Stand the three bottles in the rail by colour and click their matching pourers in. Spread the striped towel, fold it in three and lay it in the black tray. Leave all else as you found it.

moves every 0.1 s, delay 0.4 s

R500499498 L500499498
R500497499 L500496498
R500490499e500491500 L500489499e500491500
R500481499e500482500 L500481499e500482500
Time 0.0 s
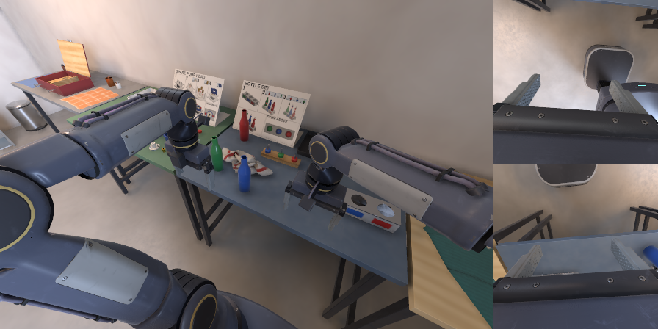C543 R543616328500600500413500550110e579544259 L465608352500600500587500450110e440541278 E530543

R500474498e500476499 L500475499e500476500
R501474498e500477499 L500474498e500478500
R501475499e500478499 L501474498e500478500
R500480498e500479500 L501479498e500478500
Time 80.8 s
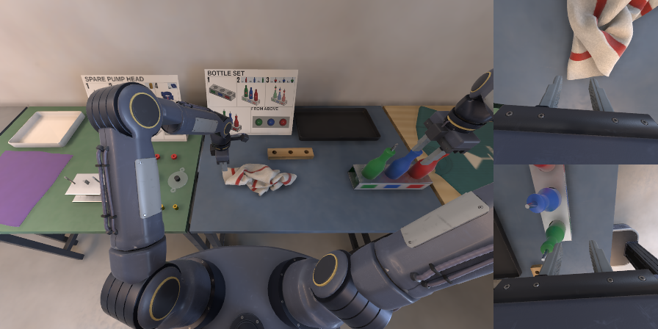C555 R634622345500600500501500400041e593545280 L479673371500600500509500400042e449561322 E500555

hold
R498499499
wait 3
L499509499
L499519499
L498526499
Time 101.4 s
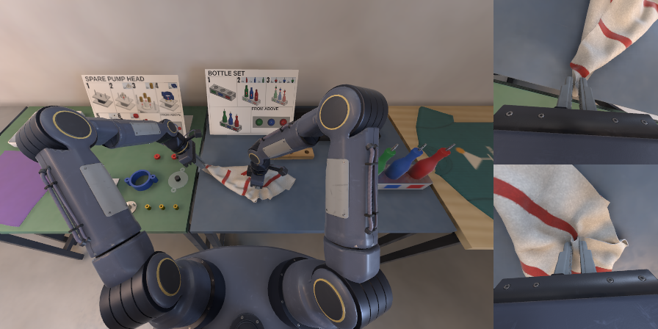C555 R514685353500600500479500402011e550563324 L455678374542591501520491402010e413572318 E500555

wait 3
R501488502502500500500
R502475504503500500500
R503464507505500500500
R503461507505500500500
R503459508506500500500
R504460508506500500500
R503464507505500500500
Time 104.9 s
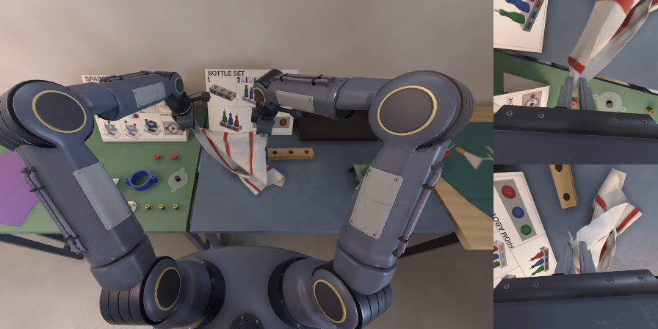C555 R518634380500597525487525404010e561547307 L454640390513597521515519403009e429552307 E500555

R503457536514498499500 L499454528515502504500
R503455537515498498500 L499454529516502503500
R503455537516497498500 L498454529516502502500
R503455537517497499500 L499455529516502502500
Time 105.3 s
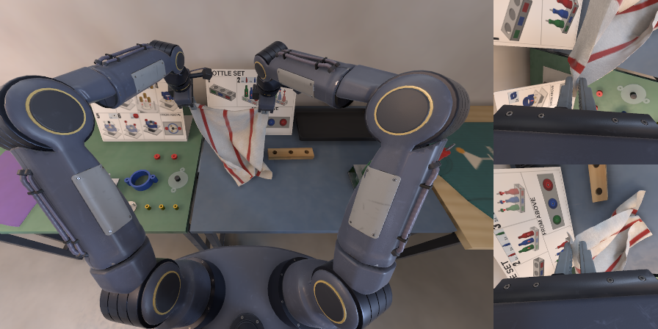C555 R518616395501592540492540409010e560547307 L454617402502592539509539408009e433549304 E500555

R503455536516498499500 L500456528516502502500
R503455535516498498500 L499456527516502501500
R502464528513498499500 L498464522513502501500
R502471522511499499500 L498471517511501501500
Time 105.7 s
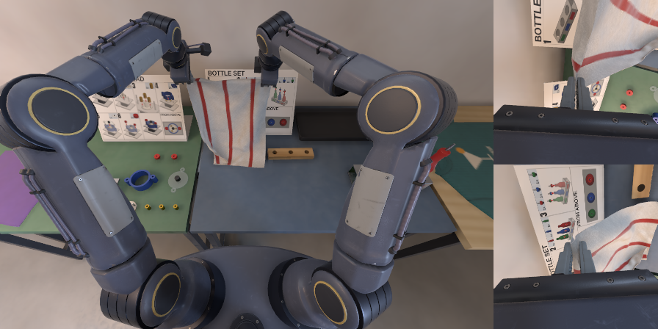C555 R520598411501582557496557418010e557548308 L453599414499582557504557418003e435548304 E500555

R502484512 L500484509
R501493503503500500500
hold
hold
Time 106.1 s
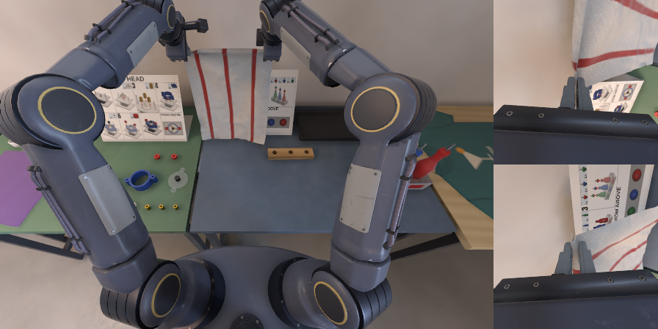C555 R520581425500568573500573432010e554551312 L452582425500568573501573432003e436549306 E500555

hold
hold
hold
hold
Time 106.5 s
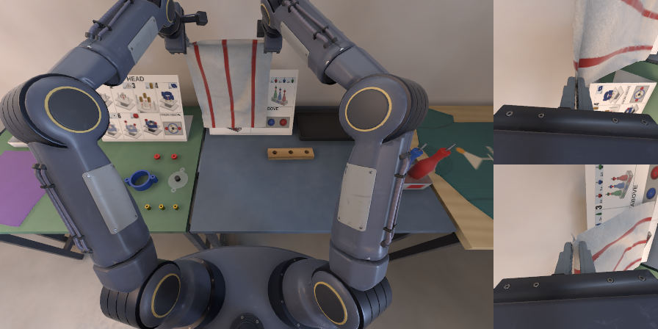C555 R520577428500564577500577436010e553552313 L452578428500565576500576435003e437549307 E500555

hold
hold
hold
hold
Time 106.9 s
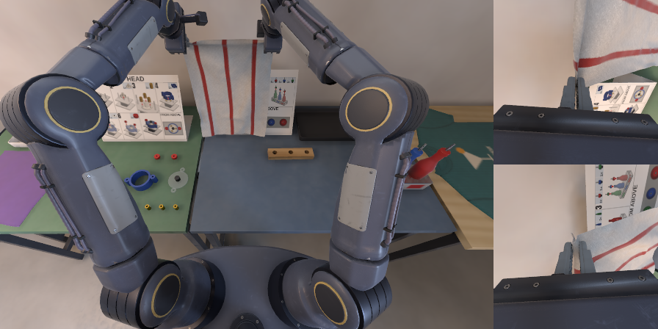C555 R520577428500564577500577436010e553552313 L452578428500565576500576435003e437549307 E500555

hold
hold
hold
hold
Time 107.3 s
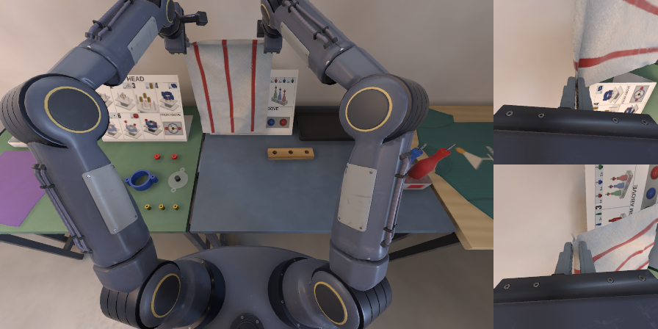C555 R520577428500564577500577436010e553552313 L452578428500565576500576435003e437549307 E500555

hold
hold
hold
hold
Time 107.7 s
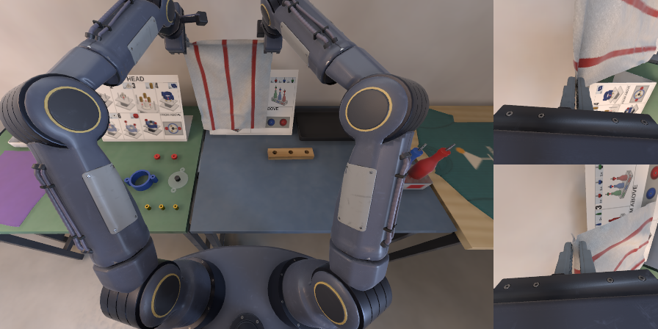C555 R520577428500564577500577436010e553552313 L452578428500565576500576435003e437549307 E500555

hold
hold
hold
hold
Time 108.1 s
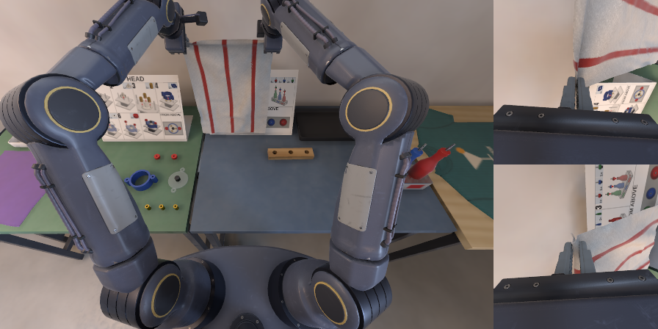C555 R520577428500564577500577436010e553552313 L452578428500565576500576435003e437549307 E500555

hold
hold
hold
hold
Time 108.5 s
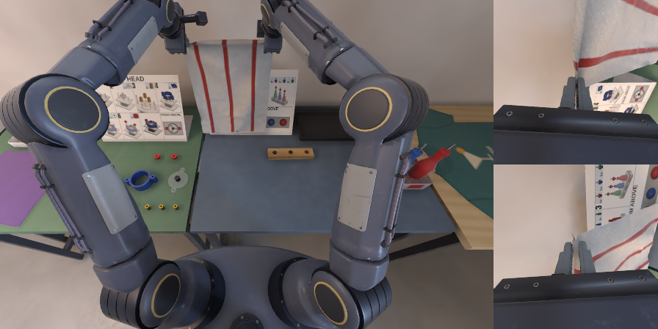C555 R520577428500564577500577436010e553552313 L452578428500565576500576435003e437549307 E500555

hold
hold
hold
hold
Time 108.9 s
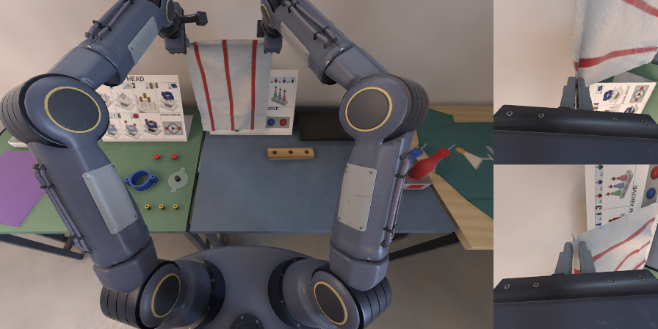C555 R520577428500564577500577436010e553552313 L452578428500565576500576435003e437549307 E500555

hold
hold
hold
hold
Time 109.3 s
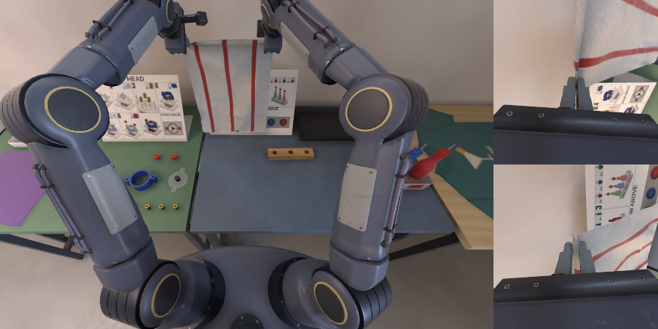C555 R520577428500564577500577436010e553552313 L452578428500565576500576435003e437549307 E500555

hold
hold
hold
hold
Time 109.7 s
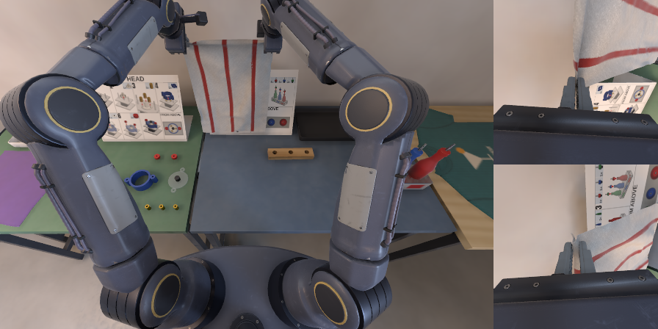C555 R520577428500564577500577436010e553552313 L452578428500565576500576435003e437549307 E500555

hold
hold
hold
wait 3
R502513493497500500500 L502513493498500500500
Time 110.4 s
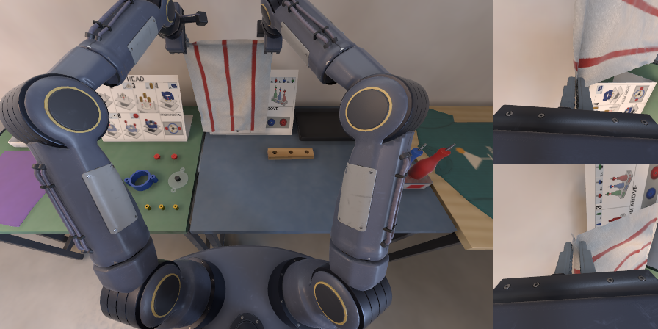C555 R520577428500564577500577436010e553552313 L452578428500565576500576435003e437549307 E500555

R504528485494500500500 L503528485495500500500
R505537472491500500500 L503537472492500500500
R503538462489500500500 L502538462489500500500
R501538455488500500500 L501537455488500500500
R500539452487500500500 L500538453487500500500
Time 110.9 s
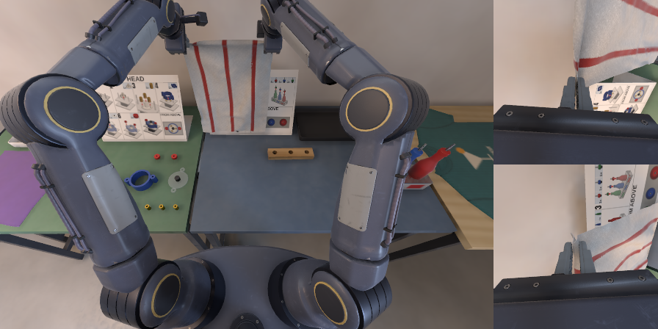C555 R521579428500565576500576435010e554551312 L453580427500565576500576435003e437549306 E500555

R500537452487500500500 L500537454487500500500
R500538452486500500500 L500538453486500500500
R501538452486500500500 L500538452486500500500
R501537452487500500500 L500537452487500500500
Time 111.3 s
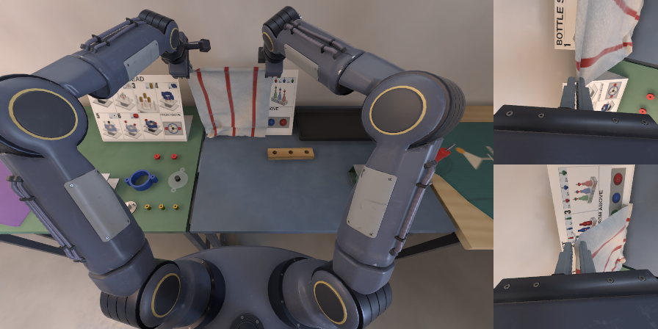C555 R522595414500575566500566425010e559547306 L453596414500575566500566425003e434545299 E500555

R500537452487500500500 L501536453487500500500
R500537452487500500500 L500536453487500501500
R500537453487500500500 L500536453487500501500
R500537452487500500500 L500537452486500500500
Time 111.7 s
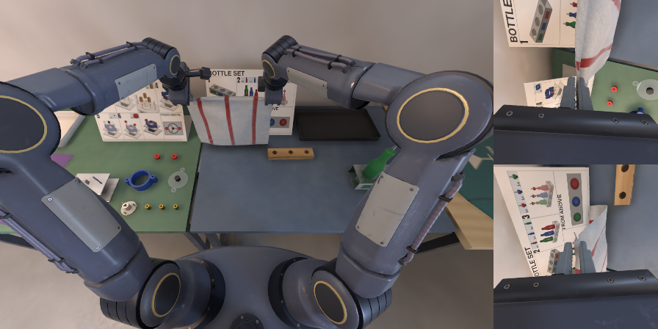C555 R522610395500586551500551414010e563543300 L453611395500586552501552414003e431542292 E500555

R501536452487500500500 L500536452486500500500
R501536452486500500500 L500536453487500500500
R501536452486500500500 L501535452487500500500
R500536451486500500500 L501535451486500500500
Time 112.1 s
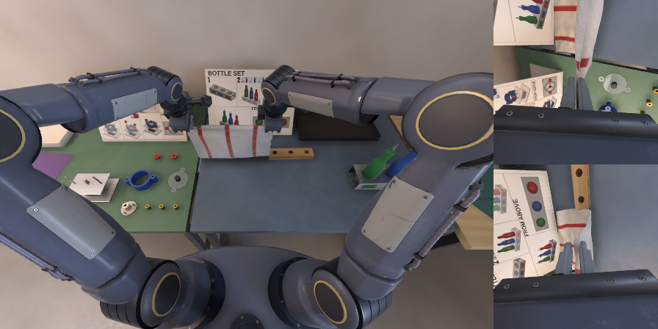C555 R522624379500593538500538407010e565542297 L454624379500593538500538407003e429541287 E500555

R500535451486500500500 L500534451485500500500
R500533451485500500500 L500533452485500500500
R500533449483500500500 L500533451484500500500
R500532449482500500500 L500532449483500500500
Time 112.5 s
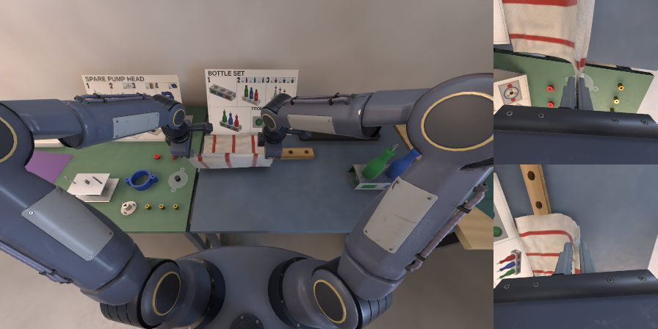C555 R522641357500598518500518402010e566542297 L454641357500598518500518402003e428541286 E500555

R500530449482500500500 L500530449481500500500
R500529448481500500500 L500529448480500500500
R500527450481500500500 L500527450481500500500
R501527451480500501500 L500527450481500500500
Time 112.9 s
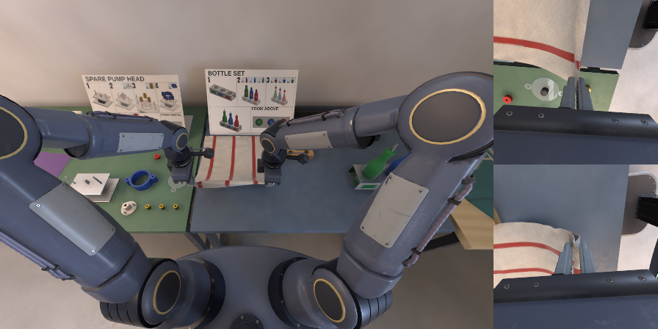C555 R522654339500600500500500400011e566544301 L454654340500600499500499400003e428542290 E500555

R501529460483500501500 L500529459483500500500e506523536
R501532470486500500500 L500532471486500500500
R500532484491500500500 L500532485491500500500
R500528495495500500500 L500528495495500500500
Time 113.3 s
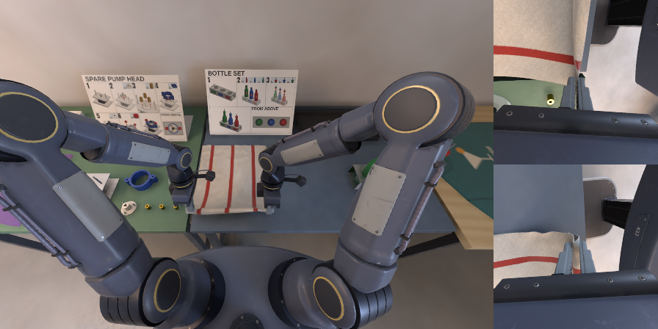C555 R522668316501596470500470404011e564550310 L454668317500595470501470405003e428547299 E500555

R500517500 L500517499
hold
hold
hold
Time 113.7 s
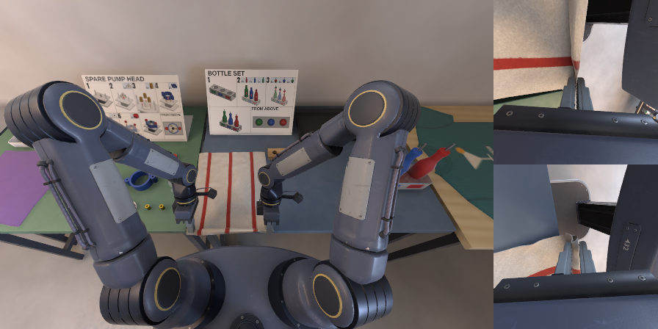C555 R522679304501588452500452412011e561562323 L454679304501588453500453412003e430557314 E500555

hold
R501501499500500500532 L500500500500500500539
hold
hold
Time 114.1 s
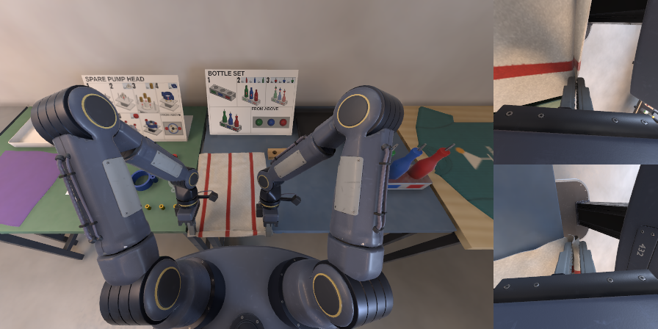C555 R522685304500587450500450413010e559566326 L454685304501587450500450413003e430561318 E500555

hold
hold
hold
hold
hold
